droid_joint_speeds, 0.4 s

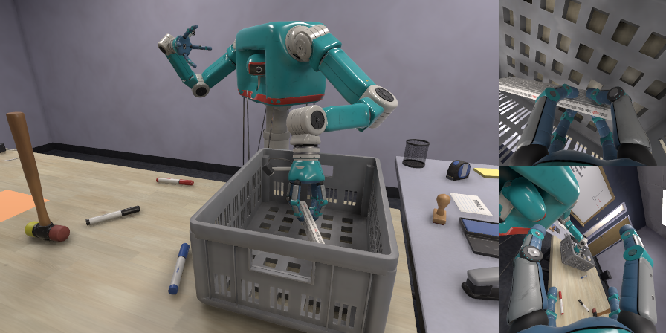R joints 40 32 -10 114 124 -76 46, 334 -80 1204, -36 93 -7, 93 36 9, 126, tips 0 -73 123, 72 0 123, 0 72 123, -72 0 123. L joints -17 53 20 97 -140 82 -75, 280 679 823, 14 30 -94, 44 -87 -21, 20, tips 0 16 122, 17 0 122, 0 -18 123, -19 0 123. Torso joints 483. Camera 616 1168 1169, -35 -86 -36, -92 38 -2

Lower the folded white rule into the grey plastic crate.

[-0.01, 0.00, 0.00, 0.00, 0.00, 0.00, -0.01, 0.00, 0.000, 0.000, 0.000, 0.000, 0.000, 0.000, 0.000, 0.000, 0.000, 0.000, 0.000, 0.000, 0.04, -0.11, -0.09, -0.14, -0.11, -0.15, -0.04, 0.96, 0.000, 0.000, 0.000, 0.000, 0.000, 0.000, 0.000, 0.000, -0.003, 0.000, 0.000, 0.000, 0.003]
